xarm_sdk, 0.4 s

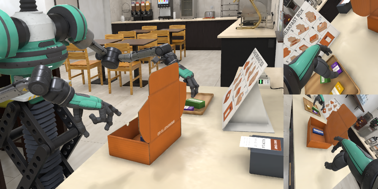R 448 -242 153, 9 15 -98, 57 80 17, 73, tips 15 17 124, 25 132 108, 6 77 126, -10 40 66, -22 39 59. L 528 345 100, 4 1 -100, -99 17 -3, 74, tips 15 -2 124, 24 -91 125, 7 -91 125, -10 -40 66, -22 -39 59. Base. Camera 943 -921 495, -43 86 -28, 90 43 -5
right.set_servo_cartesian([447.8, -242.5, 153.1, 170.0, -0.6, 144.8])
right.set_gripper_position(644)
right.move_thumb(14.9, 17.2, 124.3)
right.move_index(25.2, 132.3, 108.1)
right.move_middle(6.2, 77.4, 126.0)
right.move_ring(-9.8, 40.4, 66.3)
right.move_little(-21.6, 38.9, 59.2)
left.set_servo_cartesian([528.1, 345.0, 99.6, -178.1, 1.1, -99.7])
left.set_gripper_position(657)
left.move_thumb(14.6, -2.0, 124.2)
left.move_index(23.7, -91.4, 125.4)
left.move_middle(6.6, -91.0, 125.2)
left.move_ring(-9.9, -40.2, 65.9)
left.move_little(-21.7, -38.7, 59.0)
base.move(0.0, 0.0, 0.0)

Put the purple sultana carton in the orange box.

right.set_servo_cartesian([447.9, -242.6, 153.1, 170.1, -0.5, 144.8])
right.set_gripper_position(643)
right.move_thumb(15.0, 17.2, 124.3)
right.move_index(25.0, 132.2, 108.4)
right.move_middle(6.3, 77.6, 126.1)
right.move_ring(-9.9, 40.6, 66.3)
right.move_little(-21.4, 38.8, 58.4)
left.set_servo_cartesian([529.4, 378.3, 97.6, -179.6, 0.4, -90.2])
left.set_gripper_position(659)
left.move_thumb(14.6, -2.1, 124.3)
left.move_index(23.7, -91.5, 125.5)
left.move_middle(6.6, -91.1, 125.3)
left.move_ring(-9.9, -40.2, 65.8)
left.move_little(-21.4, -38.8, 59.1)
